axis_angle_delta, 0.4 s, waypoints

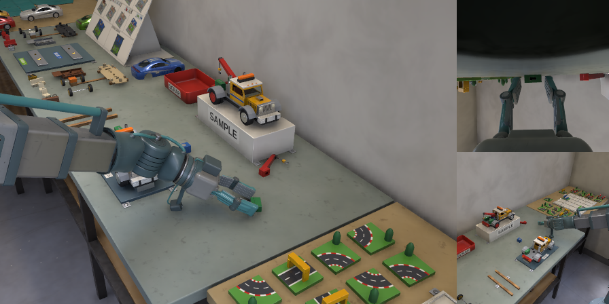R 267 -653 21, -20 -84 -50, 97 -23 0, 45. Base. Camera -474 -401 620, 82 -23 -53, -26 -96 1

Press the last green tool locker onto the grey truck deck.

position: 0.0 0.0 -0.2; gripper: 0.5
base: 0.0 0.0 0.0
